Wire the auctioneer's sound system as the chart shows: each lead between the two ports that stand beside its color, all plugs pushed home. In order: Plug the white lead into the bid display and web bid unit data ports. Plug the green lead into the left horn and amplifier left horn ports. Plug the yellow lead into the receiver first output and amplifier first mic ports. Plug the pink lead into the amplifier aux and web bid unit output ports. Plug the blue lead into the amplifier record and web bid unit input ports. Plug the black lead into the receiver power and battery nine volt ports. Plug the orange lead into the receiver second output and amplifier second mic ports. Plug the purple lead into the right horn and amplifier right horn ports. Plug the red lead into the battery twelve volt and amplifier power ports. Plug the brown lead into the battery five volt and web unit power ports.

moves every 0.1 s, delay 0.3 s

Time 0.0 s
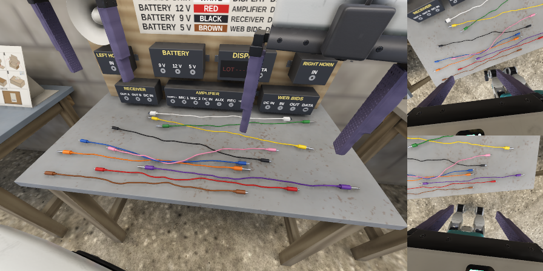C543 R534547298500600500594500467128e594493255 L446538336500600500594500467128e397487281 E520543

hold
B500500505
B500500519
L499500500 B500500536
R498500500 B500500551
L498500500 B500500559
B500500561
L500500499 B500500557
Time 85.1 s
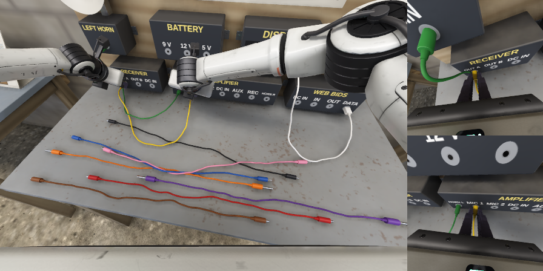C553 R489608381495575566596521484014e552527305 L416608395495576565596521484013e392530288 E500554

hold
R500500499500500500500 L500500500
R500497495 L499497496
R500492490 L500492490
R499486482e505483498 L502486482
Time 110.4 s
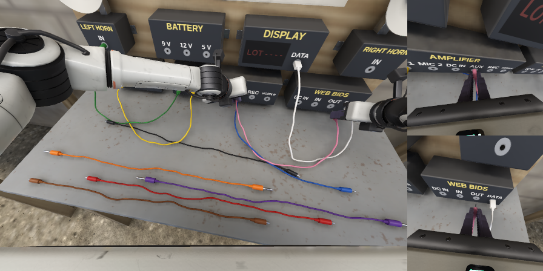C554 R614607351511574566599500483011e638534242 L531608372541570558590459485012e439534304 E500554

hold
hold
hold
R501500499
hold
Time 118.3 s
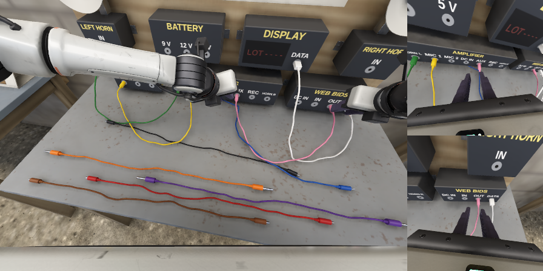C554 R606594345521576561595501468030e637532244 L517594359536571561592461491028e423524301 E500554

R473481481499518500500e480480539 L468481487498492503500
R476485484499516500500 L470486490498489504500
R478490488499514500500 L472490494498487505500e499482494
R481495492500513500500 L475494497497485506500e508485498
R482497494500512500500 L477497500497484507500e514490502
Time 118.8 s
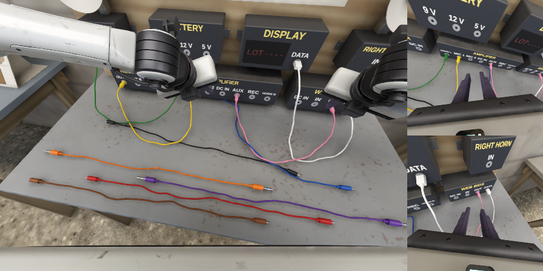C554 R592582335540576551578501438030e629521263 L499582351524574563594466504028e411514295 E500554

R484499495499511500500e477488523 L479499502497483507500e516492503
R484499495500511500500e476484520 L478499502497483506500
R484498495500511500500e476481517 L478499501497483506500
R483498494500511501500e475482515 L478499500497483506500
R483499494500511501500e473483514 L479499500498483507500
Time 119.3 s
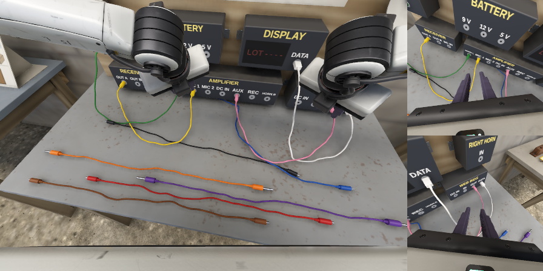C554 R580579329552576538559500419030e613513280 L484579350495578562591478536028e417506294 E500554

R484498495500511500500e473483512 L479498500498483507500
R484498495500511500500e473484510 L478498500498483506500
R484499494499510500500e474484508 L479498499497483506500
R484499494499510501500e475485506 L481498499497484506500
R486499496500509501500e477487505 L483498499498486506500
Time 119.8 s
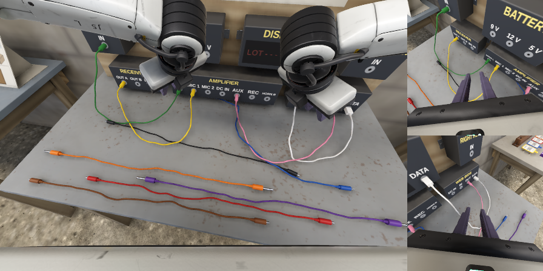C554 R572578327558576528542501409030e601505287 L473578350469579553578489562028e424505296 E500554

R490499497500506500500e484492503 L487499499499490504500
R494499498500504500500 L492499500499494502500
R497500499 L497500500500497501500
L500500500
hold
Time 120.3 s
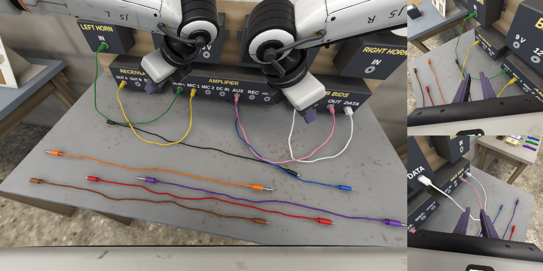C554 R564578324562576517526500403030e588498290 L463577349449577538559499581028e430505297 E500554

hold
B500500496
B500500484
B500500468
R502500499 L502500500 B500500453
B500500442
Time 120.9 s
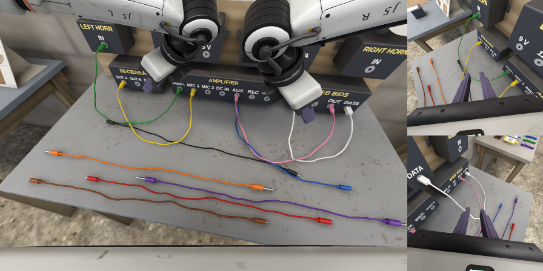C554 R564577324562577516524500403030e588498290 L462577349447577536557500582028e431505297 E500554

B500500435
B500500433
R500500500500501500500 B500500437
B500500444
B500500455
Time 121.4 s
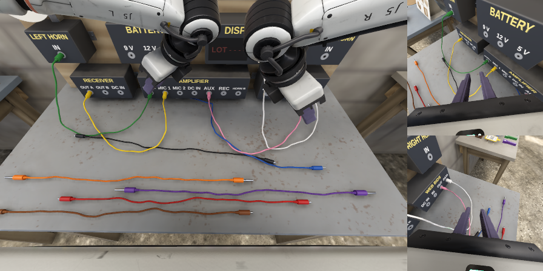C554 R564577323562577516524500403030e588498290 L463577349447577536557500582028e431506297 E500554

B500500470
R499499500 B500500486
R498499501500499500500 L498500500
hold
hold
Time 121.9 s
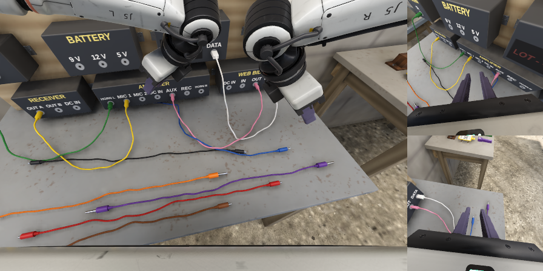C554 R564577323562577515523500403030e588498290 L462577349447576536556500583028e431506297 E500554

hold
R505500497 L496505500
R510500493 L491512499
R518500488 L485521498
R525501484 L479528498
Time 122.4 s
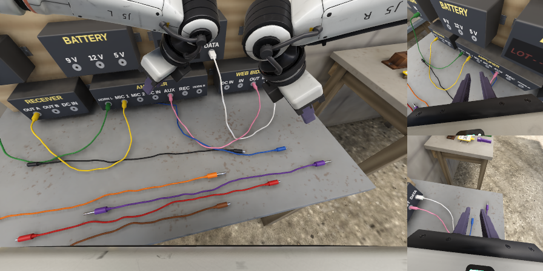C554 R564577324562577516524500403030e588498290 L462577349447576537557500582028e431505297 E500554

R527502484 L478532499
R523505486 L481532500
R509512495 L493525503
R493518505 L505515507
R480524514 L516507509
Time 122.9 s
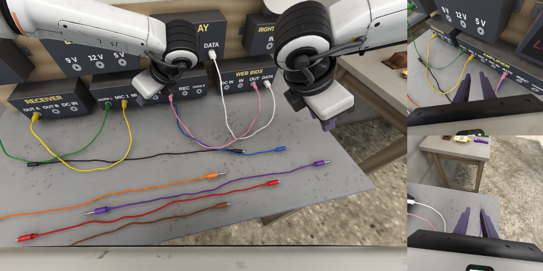C554 R574578317562577516524500403030e599498285 L453589349447576537557500582028e424511298 E500554

R473527518 L521502510
R475528516 L520500509
R481528512e475514517 L515500507
R489526507 L509500503
R495522503 L504500501
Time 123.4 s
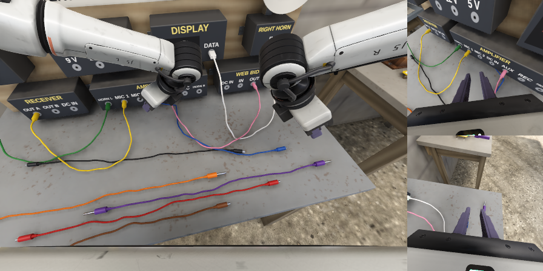C554 R570588320562577515524500403030e592503291 L457597352447576536556500583028e429516300 E500554

R499516501
R500509500
R500504500
R500502500
hold
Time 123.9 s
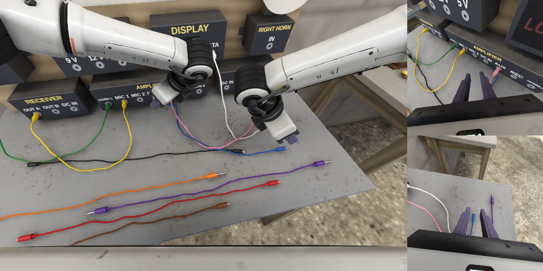C554 R564602324562577515524500403030e584511298 L461597354447577536557500582028e433517301 E500554

hold
hold
R499508499500500499494
R497516499
R495521499
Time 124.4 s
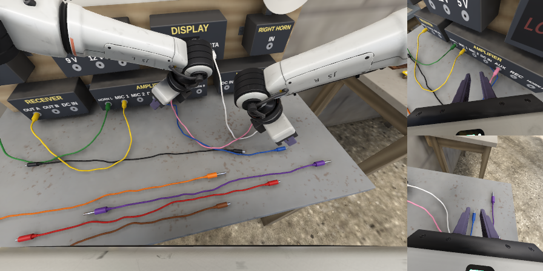C554 R564603324562577516524500403030e584511298 L461597354447577537557500582028e433517301 E500554

R495523498
R497521498
R499517500
R500513500
R500510500
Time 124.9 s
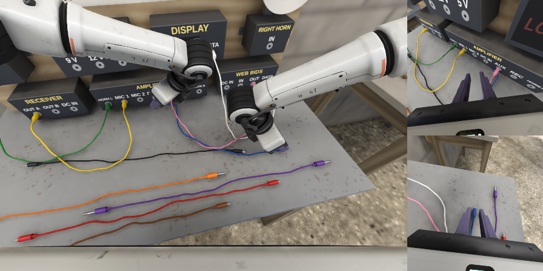C554 R562612323563576515524500403024e580517300 L461597354447577537557500582028e433517301 E500554

R500505500
hold
hold
R500500500500501500476
hold
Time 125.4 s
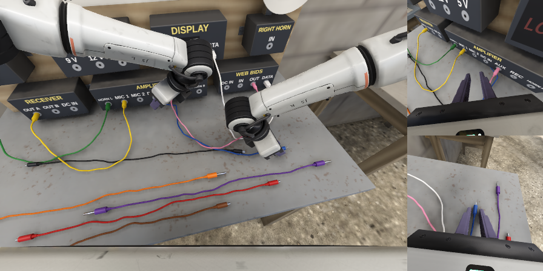C554 R562618323563576516524500403024e579521302 L461597354447577537557500582028e433517301 E500554

R500500500500500500500
hold
hold
hold
hold
hold
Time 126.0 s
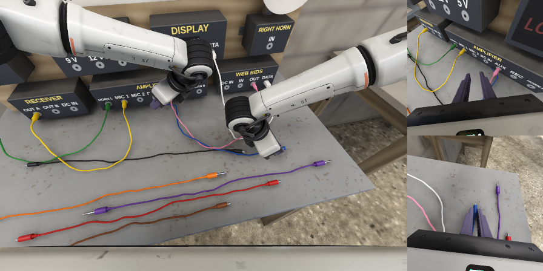C554 R562618323563576515524500403012e579521302 L461597354447577537557500582028e433517301 E500554

R501495498
R503489496
R506482493
R509477489500501500500
R513477484500504500500
R517480480500507499500
